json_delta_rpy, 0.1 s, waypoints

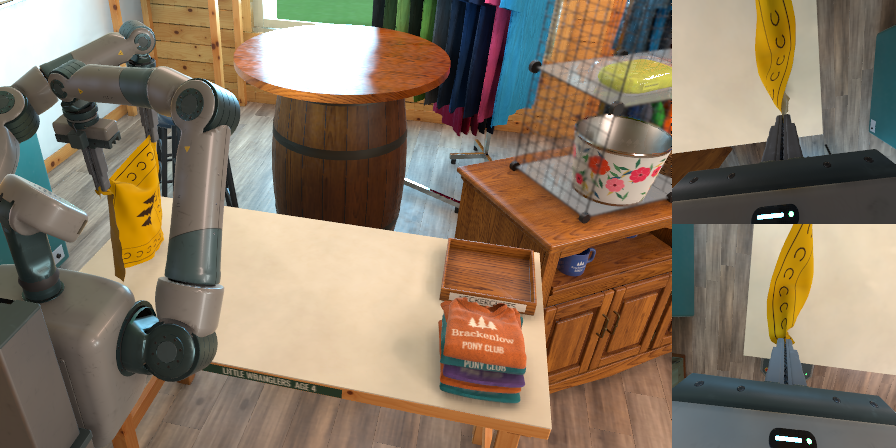R 433 111 327, 11 0 -99, -1 -100 0, 2. L 678 109 336, 0 0 -100, 0 100 0, 2. Base. Camera -654 -675 1045, 82 17 -55, 22 -97 2

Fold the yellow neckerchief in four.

{"right": {"position": {"x": -12.1, "y": 8.8, "z": -2.8}}, "left": {"position": {"x": 14.3, "y": 8.4, "z": 1.9}, "rotation": {"roll": -0.1, "pitch": 0.1, "yaw": 0.3}, "grip": 0.00}, "base": {"forward": 0.0, "left": 0.4, "turn_left": 0.0}}
